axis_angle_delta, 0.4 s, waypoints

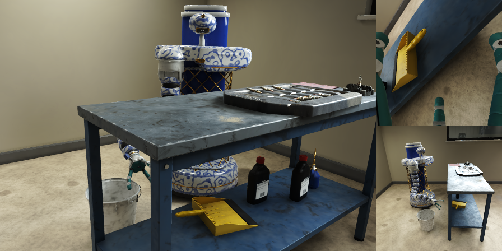R 833 -176 391, 71 57 -42, -16 -46 -87, 142, tips 0 -82 147, 71 41 147, -71 41 147. Camera 2146 177 1031, -96 -12 -26, -13 99 3

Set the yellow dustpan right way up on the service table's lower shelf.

position: -6.2 -14.9 2.3; rotation: -0.74 0.50 0.45 23.1; thumb: 0.0 0.0 0.0; index: 0.0 0.0 0.0; middle: 0.0 0.0 0.0
